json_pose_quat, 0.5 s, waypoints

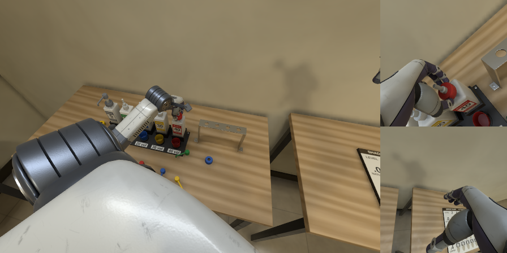R 624 -26 573, 0 0 -100, 100 0 0, 96, tips 15 -12 123, 21 106 124, 4 106 125, -13 107 122, -28 104 102. L 443 459 183, 2 2 -100, -92 -39 -2, 30, tips 16 -24 124, 24 -70 125, 6 -69 125, -10 -40 60, -21 -40 55. Base. Head 44 52. Camera 104 51 774, 44 43 -79, 69 -72 0
{"right": {"position": [0.624, -0.026, 0.573], "rotation": [0.000, -0.707, -0.707, 0.000], "gripper": 0.096, "thumb": [0.015, -0.012, 0.123], "index": [0.021, 0.106, 0.124], "middle": [0.004, 0.106, 0.125], "ring": [-0.013, 0.107, 0.122], "little": [-0.028, 0.104, 0.102]}, "left": {"position": [0.443, 0.459, 0.183], "rotation": [0.011, -0.835, 0.550, -0.002], "gripper": 0.030, "thumb": [0.016, -0.024, 0.124], "index": [0.024, -0.070, 0.125], "middle": [0.006, -0.069, 0.125], "ring": [-0.010, -0.040, 0.060], "little": [-0.021, -0.040, 0.055]}, "base": [0.000, 0.000, 0.000], "head": [0.766, 0.911]}

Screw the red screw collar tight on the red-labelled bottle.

{"left": {"position": [0.444, 0.460, 0.182], "rotation": [0.006, -0.429, 0.903, -0.010], "gripper": 0.015, "thumb": [0.016, -0.043, 0.119], "index": [0.023, -0.059, 0.123], "middle": [0.006, -0.060, 0.122], "ring": [-0.010, -0.041, 0.057], "little": [-0.021, -0.041, 0.053]}}
